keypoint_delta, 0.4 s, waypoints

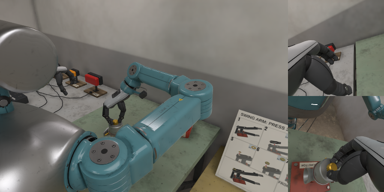R -114 485 695, 2 100 0, -98 2 -19, 16, tips 14 31 124, 22 63 125, 4 61 125. L -347 417 870, 30 94 14, -17 20 -97, 70, tips 16 -4 124, 22 -89 125, 4 -89 125. Base. Camera 1460, 0 47 88, 100 -1 0

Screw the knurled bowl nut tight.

R500500500481501480515500517t503517494i499487495m500494498 L500501501499500498501500498t500501500i500500500m500500500 B500501500
